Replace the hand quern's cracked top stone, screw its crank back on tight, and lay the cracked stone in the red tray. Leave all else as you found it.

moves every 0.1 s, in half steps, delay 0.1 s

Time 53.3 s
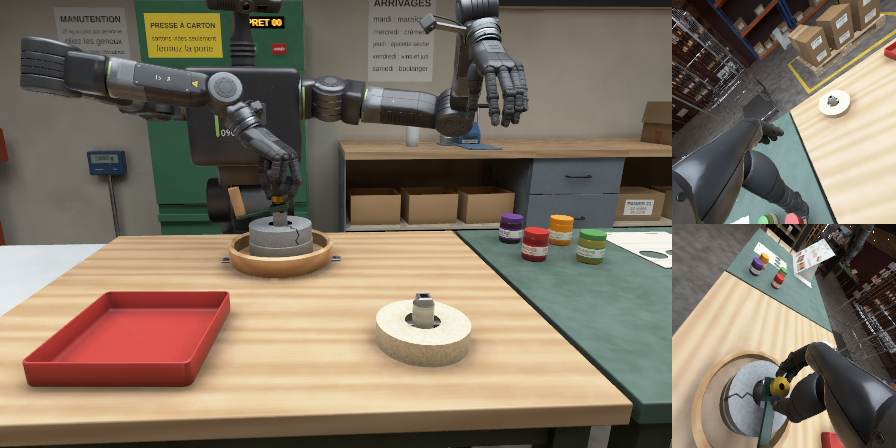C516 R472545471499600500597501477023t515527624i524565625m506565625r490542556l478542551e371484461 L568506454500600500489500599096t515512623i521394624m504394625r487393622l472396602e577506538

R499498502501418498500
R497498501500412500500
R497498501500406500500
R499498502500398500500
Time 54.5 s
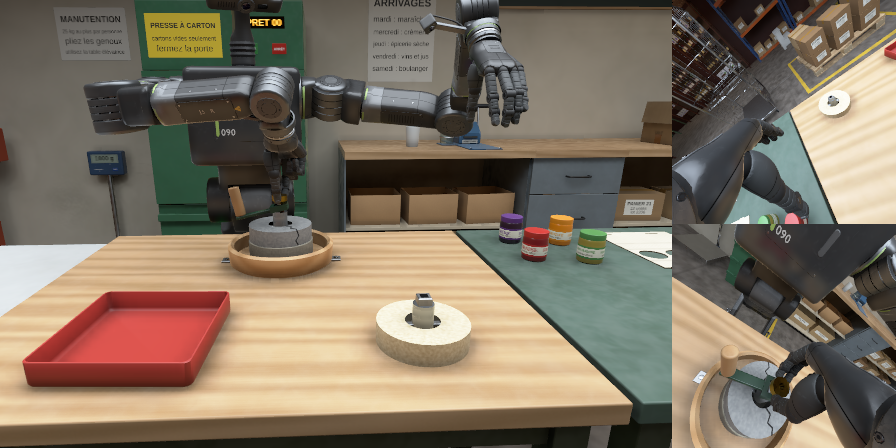C516 R472544471501600501500499600023t515526624i524565625m506565625r490542556l478542551e401500461 L568506454500600500489500599096t515512623i521394624m504394625r487393622l472396602e577505538

R499490502497478501500
R498492503497490501500
hold
Rt500515496i499493498
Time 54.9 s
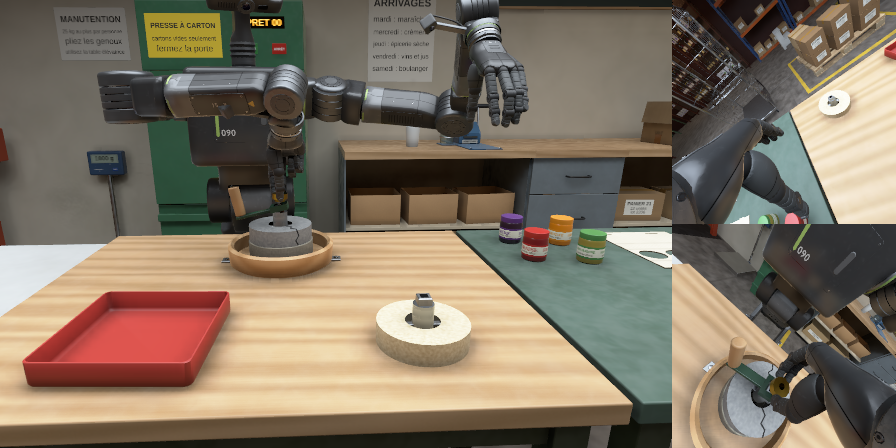C516 R472543471501600501482499598023t515526624i524565625m506565625r490542556l478542551e405497461 L568506454500600500489500599096t515512623i521394624m504394625r487393622l472396602e577506538

R497498501t500511498i499495499m500494498
hold
R497490501i499495498
R497480501
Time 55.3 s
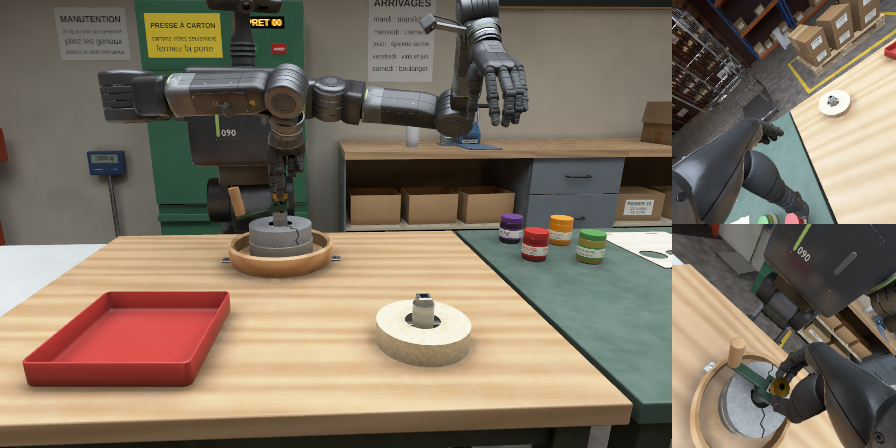C516 R472543471500600500482500598024t514526624i524565626m506565625r490542556l478542551e405496461 L568506454500600500489500599096t515512623i521394624m504394625r487393622l472396602e577506538

R493464500500504500500
R486452500500510500500e487462498
R465440499500516500500e457442496
R440434496500522500500t501514496i499494499m500493497e428446493
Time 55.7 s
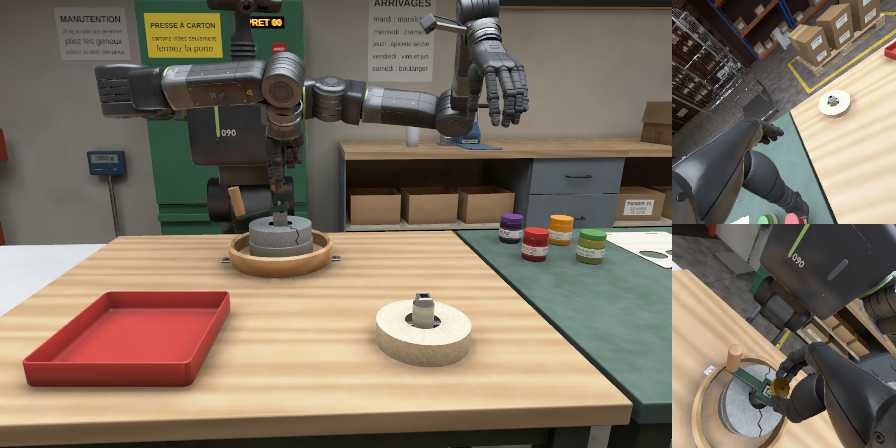C516 R471537471500600500485500599024t514526624i524564625m506565625r490542556l478542551e404493461 L568506454500600500489500599096t515512623i521394624m504394625r487393622l472396602e577506538

R416440493500526500500t501516496m500492497r500501500e403462494
R401446490500528500500t501517495i499493498e391474498
R394458490500528500500i499492498m500491497e384482505 Le501496503
R391472491502528501500e381494513
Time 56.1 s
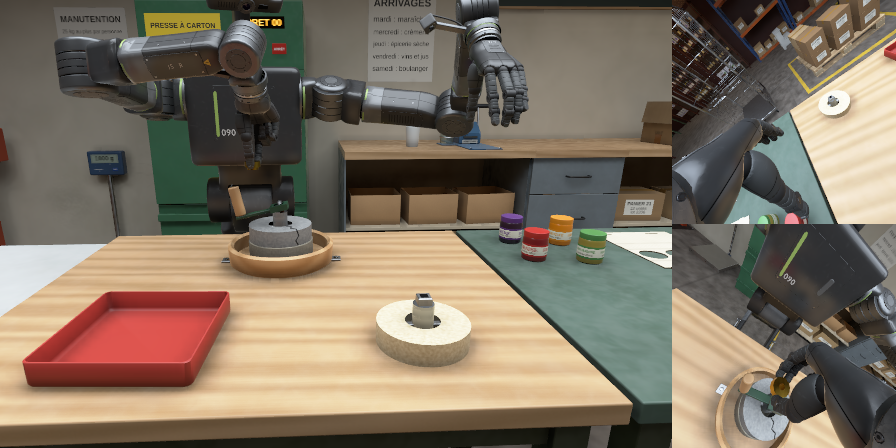C516 R456526469500600499502501600023t514526624i524564625m506565625r490543556l478542551e385484460 L568506454500600500489500599096t515512623i521394624m504394625r487393622l472396602e577506538

R397502489502532501500t502516496e385518518
R405538492502536501500e386538523
R423570493500536500500e401546526
R444590494500536500500e423546526
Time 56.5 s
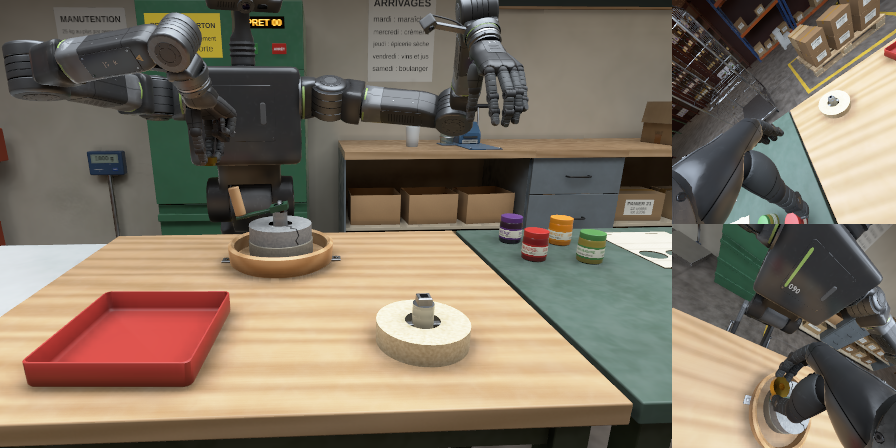C516 R438524467500600500521500598023t514527624i524564625m507566626r490543556l478542551e361486464 L568506454500600500489500599096t515512623i521394624m504394625r487393622l472396602e577505539

R463604497500534500500e445548521
R478606500500530500500e459550519
R487610501500528500500e467552517
R490608501500526500500e476550515
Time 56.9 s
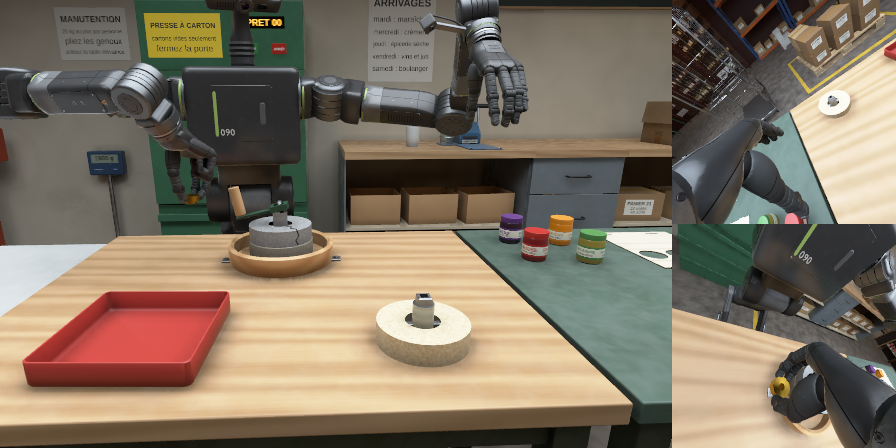C516 R428546466500600500546500589023t514527624i524564625m507565626r490543556l478542551e348496468 L568506454500600500489500599096t515512623i521394624m504394625r487393622l472396602e577505539

R494604501500522500500e485546512
R496592502498520499500e488542511
R499570502498514499500e496534507
R499550502e501524503
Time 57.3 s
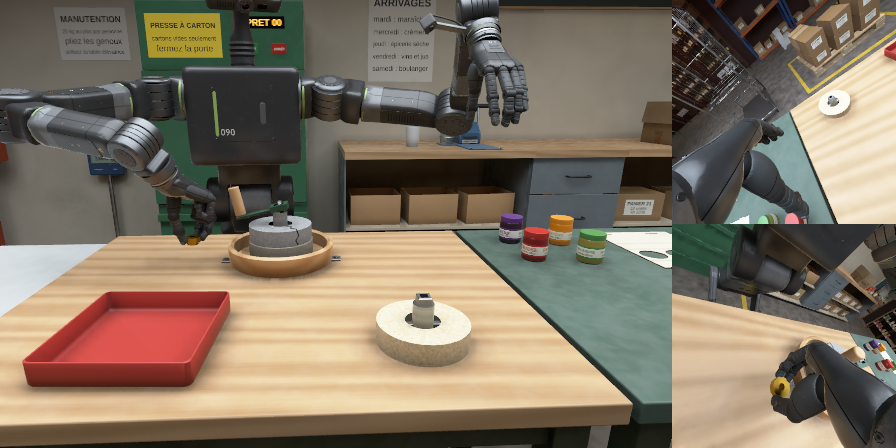C516 R427567466499600500560500580023t514527624i524564625m507565626r490543556l478542551e345506471 L568506454500600500489500599096t515512623i521394624m504394625r487393622l472396602e577505539

R499532502
R497522501
R497514501t503516496m499491496
hold
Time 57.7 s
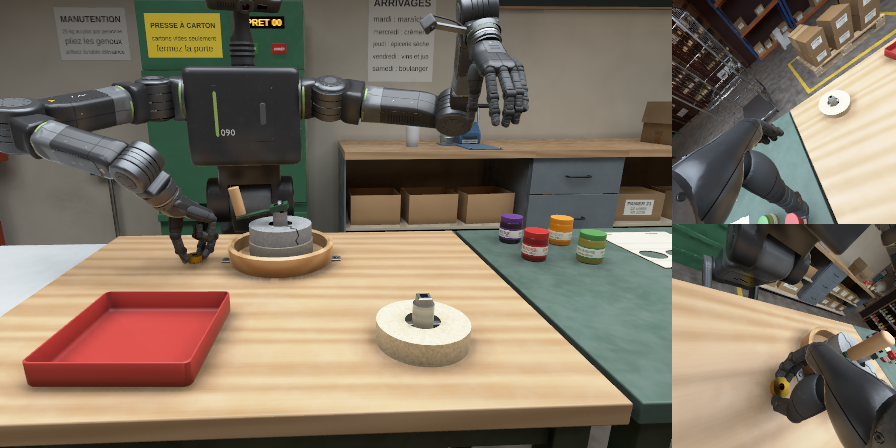C516 R427575466500600500562500578023t514527624i524564625m507565626r490543556l478542551e345510471 L568506454500600500489500599096t515512623i521394624m504394625r487393622l472396602e577505539

hold
Rt502514496i499494498m500493497
Rt501506499i499497499m500497499
Rt499500500i500501500m500501500
R499496502t500499500i500501500m500501500
R499486502t500499500i500502500m500502500
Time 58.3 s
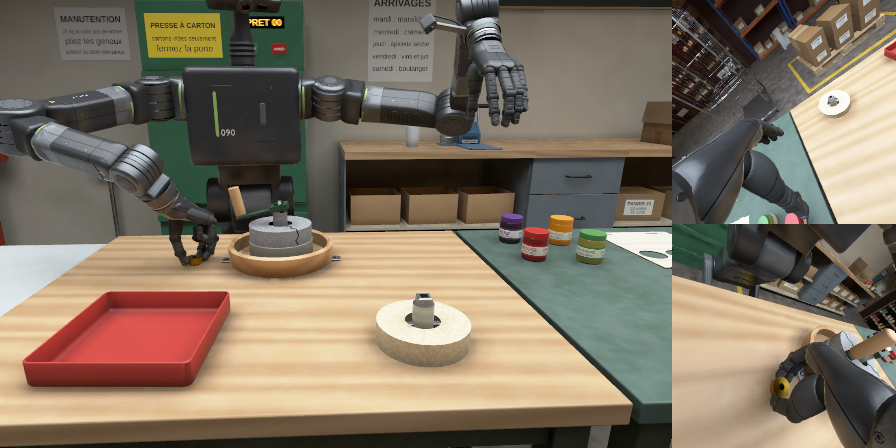C516 R427576466500600500562500578025t515525625i524565625m506566625r490543556l478542551e345510471 L568506454500600500489500599096t515512623i521394624m504394625r487393622l472396602e577505539

R499470502501502498500t500498500i500502500m500502500
R497450501501508498500t500496500i500505500m500505500
R497434501502516497500t500492500i500509500m500508500r500500503l500500503
R497416501503524495500t500494500i500508500m500507500r500498506l500499503e468462515
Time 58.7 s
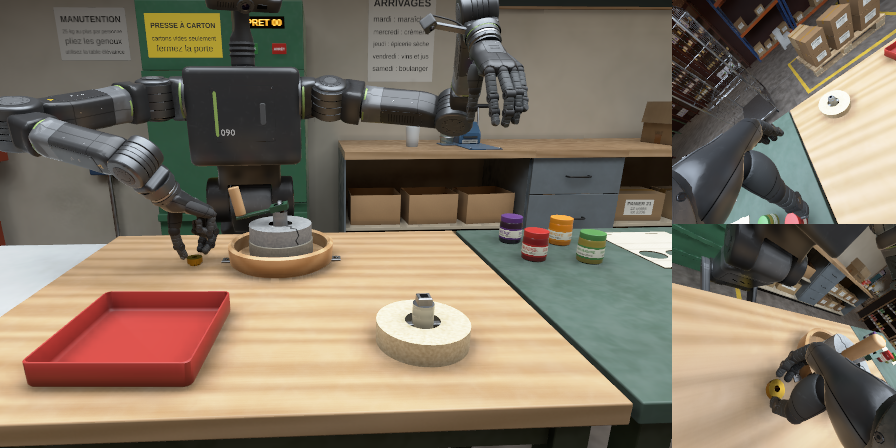C516 R427571466500600500564500577031t515523625i524568625m506569625r490543556l478542551e344508472 L568506454500600500489500599096t515512623i521394624m504394625r487393622l472396602e577505539

R499404502504532493500t500497500r500499503l501498506e466458518
R501396503506536492500r500498505l500499503e460456524
R502398504507538490500r500499505l500500503e465462525
R508402503507538490500r500498503l500500502e467462524
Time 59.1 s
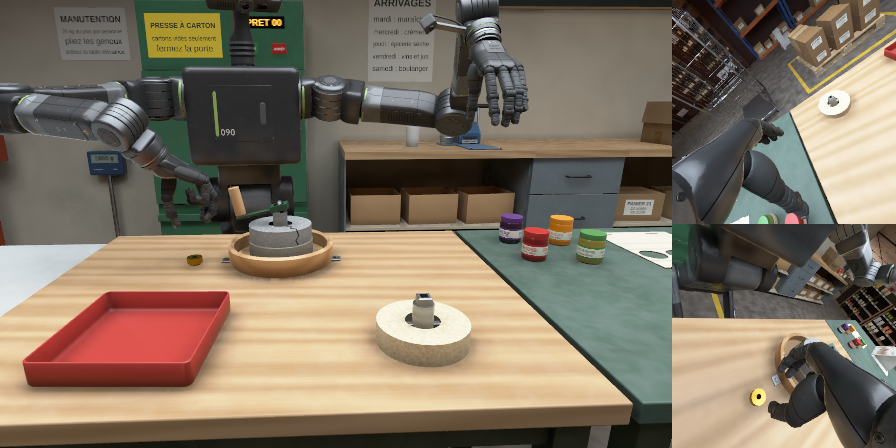C516 R427553466505600502578495563044t515517625i524576625m506576625r490541562l478540556e337500475 L568506454500600500489500599096t515512623i521394624m504394625r487393622l472396602e577505539

R511408505504538491500r500500502
R519414508504538491500
R528426509502538489500l501500501
R547450512502538489500
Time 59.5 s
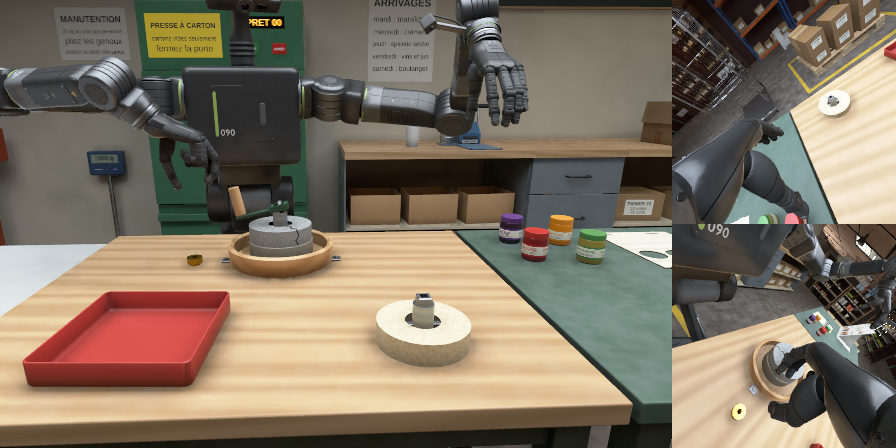C516 R430534467512599503591488539044t515517625i524576625m506576625r490540566l478540558e331493480 L568506454500600500489500599096t515512623i521394624m504394625r487393622l472396602e577505539

R564478516501538491500l501499501e518472488
R567512518501536491500e523472484
R560538518499534490500e523482484
R540558512498522492500
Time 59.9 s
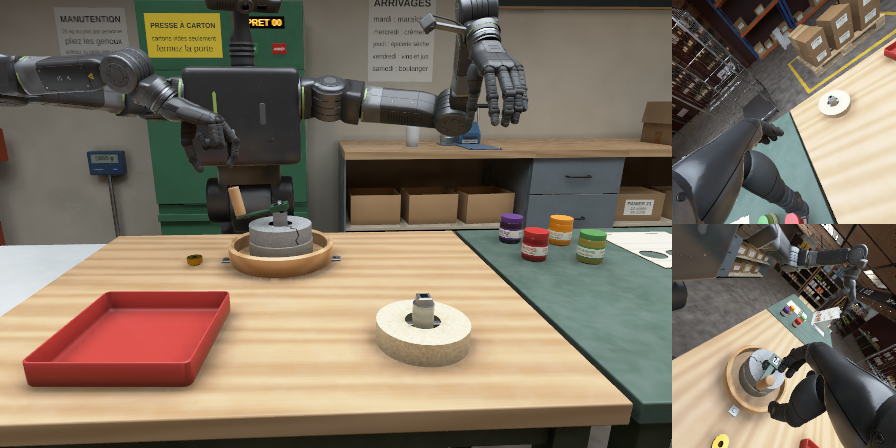C516 R442529469518598500597482514044t515517625i524576625m506576625r490540566l479539559e334487478 L568506454500600500489500599096t515512623i521394624m504394625r487393622l472396602e577505539

R523568505501510496500
R512560500
R507542500
R503522499
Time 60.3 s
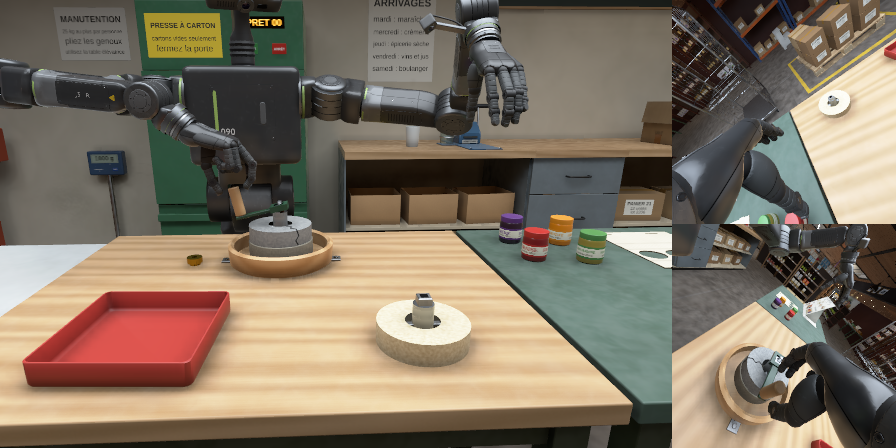C516 R449541470522598499598478504044t515517625i524576625m506576625r490540566l479539559e338490475 L568506454500600500489500599096t515512623i521394624m504394625r487393622l472396602e577505539

hold
hold
hold
Rt500506500i500495500m500495500
hold
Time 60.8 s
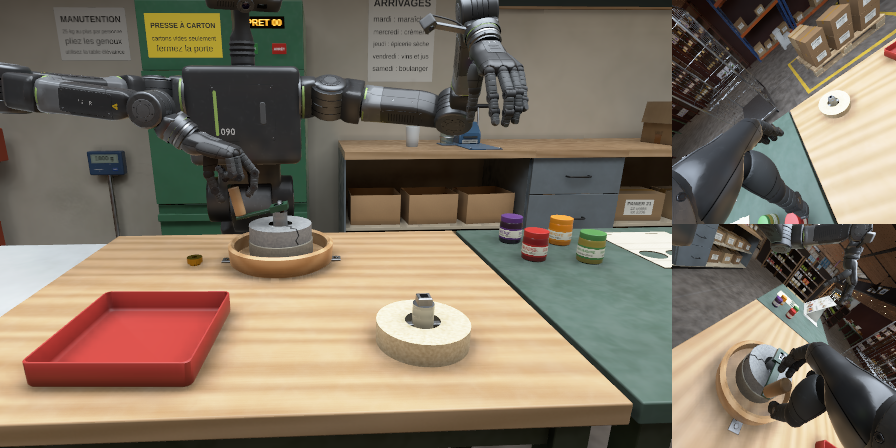C516 R449544470522598498598478504044t515517625i524576625m506576625r490540566l479539559e338492474 L568506454500600500489500599096t515512623i521394624m504394625r487393622l472396602e577505539

Rt500505500i500495500m500495500
Rt500504500i500495500m500495500
Rt500504500i500495500m500495500
Rt500505500i500494500m500495500
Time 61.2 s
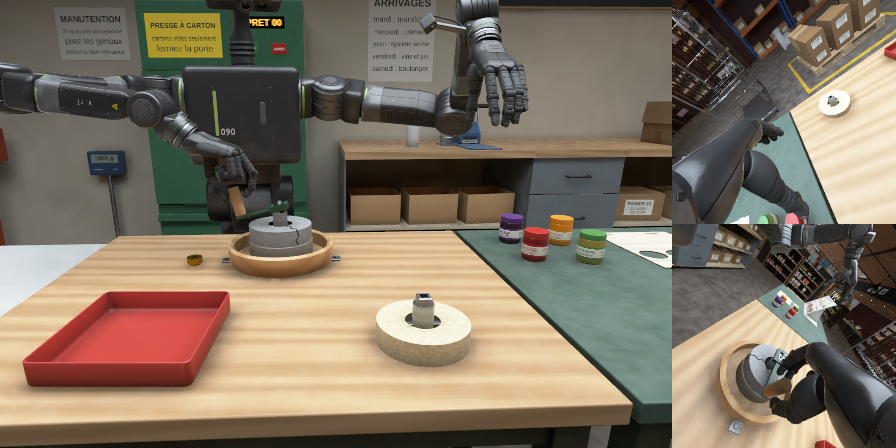C516 R449544470522598498598478504031t515523625i524570625m506570625r490540566l479539559e338492474 L568506454500600500489500599096t515512623i521394624m504394625r487393622l472396602e577505539

Rt500505500i500494500m500495500
Rt500505500i500494500m500495500
Rt500505500i500494500m500495500
Rt500500499i500494500m500495500
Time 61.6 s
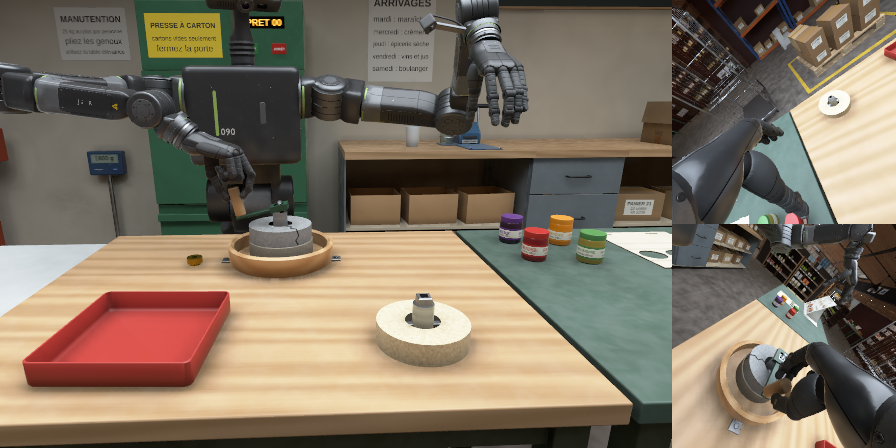C516 R449544470522598498598478504019t515529625i524562626m506563625r490540566l479539559e338492474 L568506454500600500489500599096t515512623i521394624m504394625r487393622l472396602e577505539

Ri499499500m500497500
Rt501512497i499495498m500496498r500500499l500500499
Rt502522494i498491497m500493496r500500497l500500497
Rt503529490i498488495m500489494
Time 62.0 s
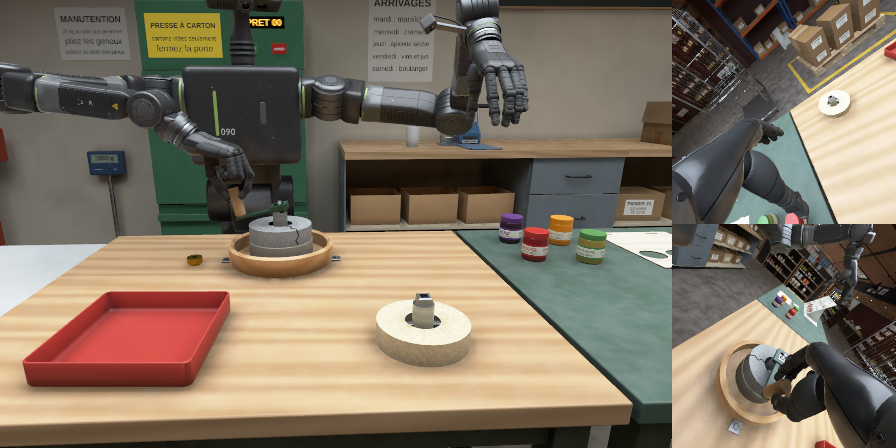C516 R449544470522598498598478504016t515529624i524560626m506560626r490540566l479539559e338492474 L568506454500600500489500599096t515512623i521394624m504394625r487393622l472396602e577505539

R499496502499500502500t502527490i497487495r500500497l501500497
R503492502500500507500m499488494r500500497
R507484500502498516500l501501498
R511476498502498523500r500500497l500501498
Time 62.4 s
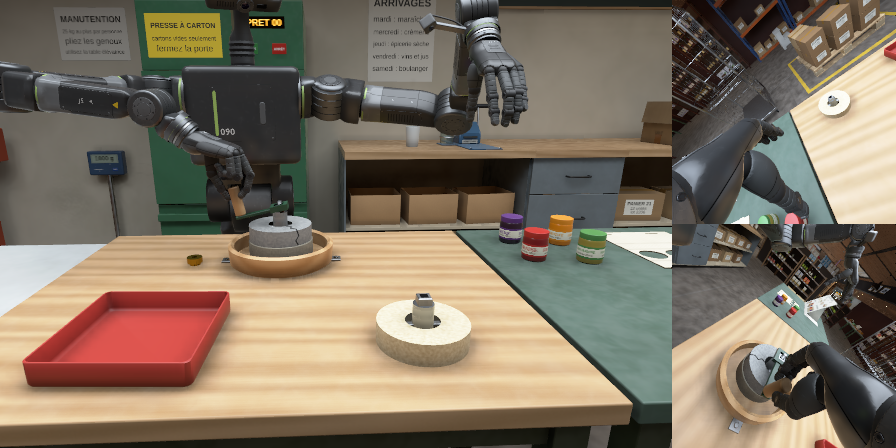C516 R449543470520598498598480504013t515531624i524559626m506560625r490540562l479539556e339491474 L568506454500600500489500599096t515512623i521394624m504394625r487393622l472396602e577505539

R513474499501500527500e551446476
R512474500501500524500i498486495r500501497l500500498
R507470500502500516500
R500464500r500501498l500501498
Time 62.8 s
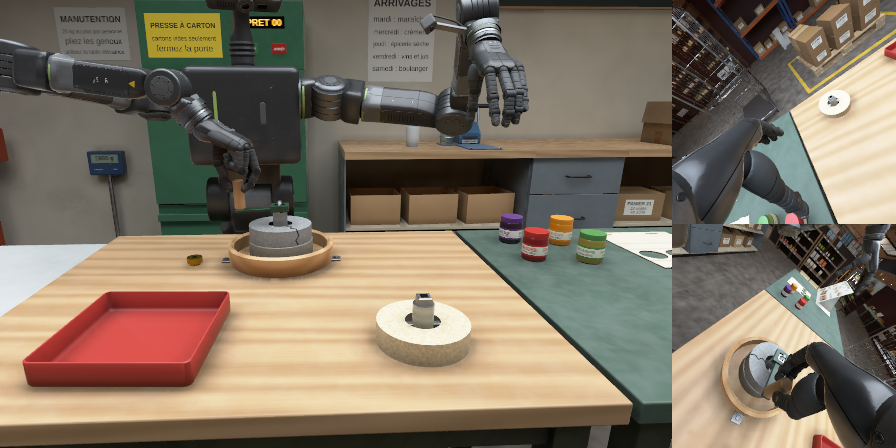C516 R451539470503600500600497505013t515532624i524559626m506560625r490540559l479540553e348482470 L568506454500600500489500599096t515512623i521394624m504394625r487393622l472396602e577505539

R497456498
R496450495500500500500
R500458474m500487494r499501499l500501499
R502480439
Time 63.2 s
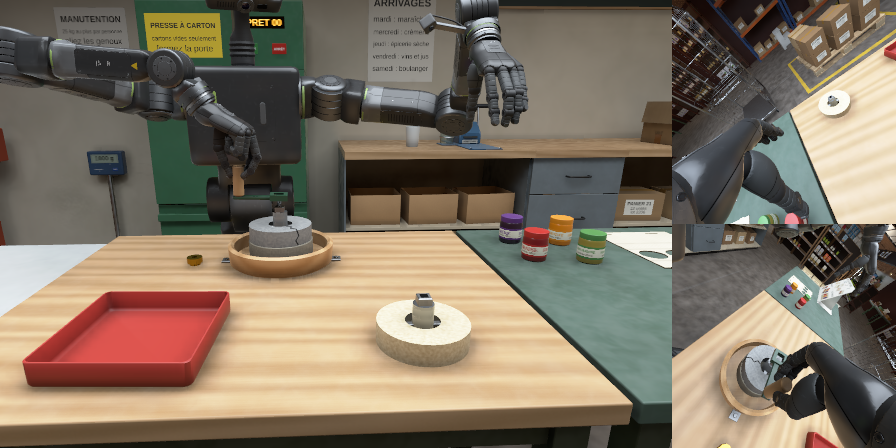C516 R451531469500600500600500505012t514532624i525559626m506561625r490541557l478541551e350478470 L568506454500600500489500599096t515512623i521394624m504394625r487393622l472396602e577505539

R502510413e518520488
R503534401e524534482
R501552400t504525491r500501499e528542480
R501564407e530550479
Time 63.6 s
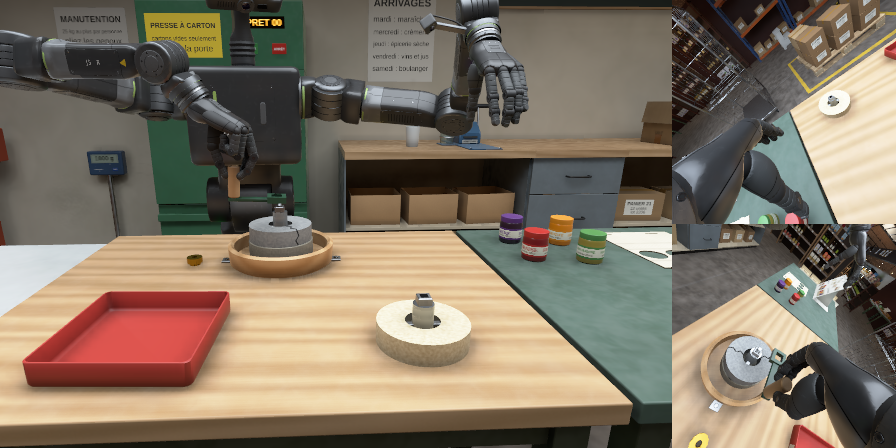C516 R452532454500600501600500505012t514532624i525559626m506561626r490542556l478542551e353482468 L568506454500600500489500599096t515512623i521394624m504394625r487393622l472396602e577505539

R501574412e535550480
R501580422
R500586438
R500588457
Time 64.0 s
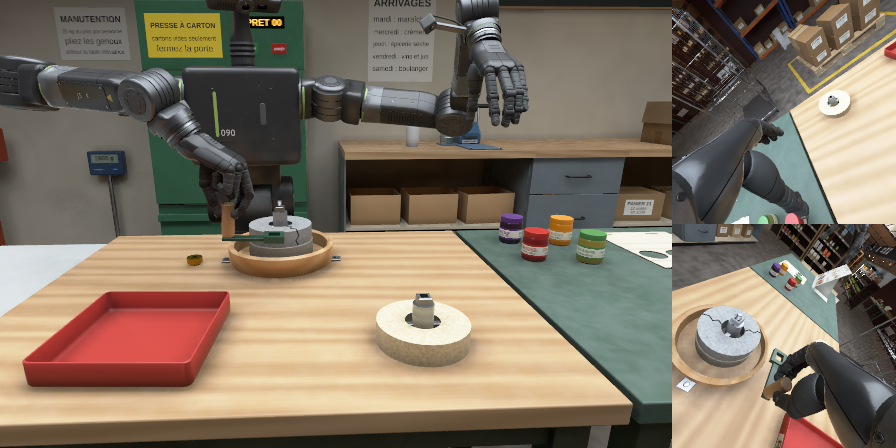C516 R453547436500600501600500505012t514532624i525559626m506561626r490543556l478542551e359492464 L568506454500600500489500599096t515512623i521394624m504394625r487393622l472396602e577505539

R500578478
R498558492t505524491m499486493e511528498
R498540499
R499526502
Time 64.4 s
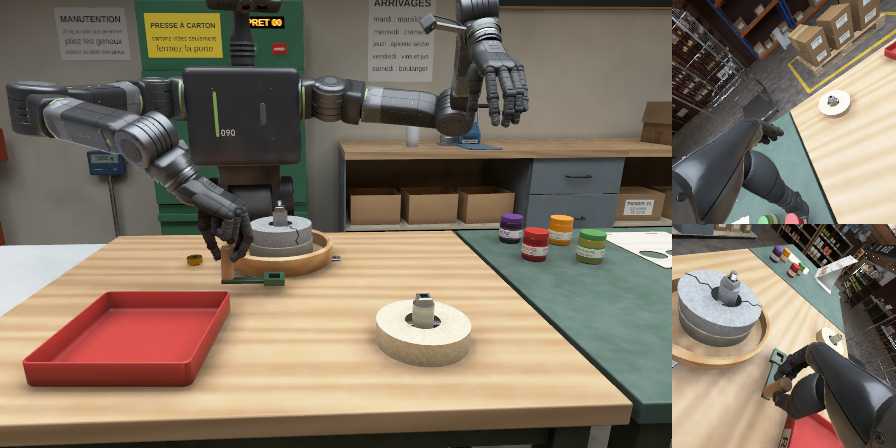C516 R453563430500600501600500505012t515532624i525559626m506561626r490543556l478542551e363502463 L568506454500600500489500599096t515512623i521394624m504394625r487393622l472396602e577505539

R498516503
hold
R497500501
hold
